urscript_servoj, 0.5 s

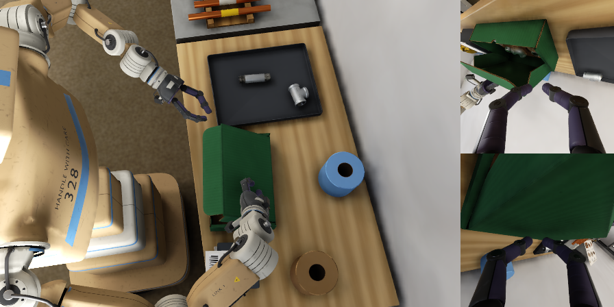R joints 70 23 -62 69 -67 -2 9, 512 -76 138, 17 61 -77, -50 73 47, 15, tips 0 -16 146, 0 16 146. L joints 6 53 -37 129 -11 -27 -19, 405 163 143, 71 -58 -40, 47 81 -35, 16, tips 0 17 146, 0 -16 146. Torso joints 526. Base. Camera 393 -334 1181, 6 33 -94, 99 -15 1
servoj([1.2161, 0.4033, -1.0864, 1.2099, -1.1732, -0.0316, 0.1494]) # right
rq_move(224) # right
set_thumb([0.000, -0.016, 0.146]) # right
set_index([0.000, 0.016, 0.146]) # right
servoj([0.1054, 0.9337, -0.6519, 2.2520, -0.1877, -0.4781, -0.3264]) # left
rq_move(223) # left
set_thumb([0.000, 0.017, 0.146]) # left
set_index([0.000, -0.016, 0.146]) # left
set_torso([0.526])
set_base([0.000, 0.000, 0.0000])

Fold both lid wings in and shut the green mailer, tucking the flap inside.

servoj([1.2155, 0.4047, -1.0855, 1.2141, -1.1737, -0.0335, 0.1515]) # right
set_thumb([0.000, -0.017, 0.146]) # right
set_index([0.000, 0.017, 0.146]) # right
servoj([0.7272, 0.6369, -0.8942, 2.3661, -0.9060, -0.9207, 0.4983]) # left
set_base([0.000, 0.000, 0.0005])
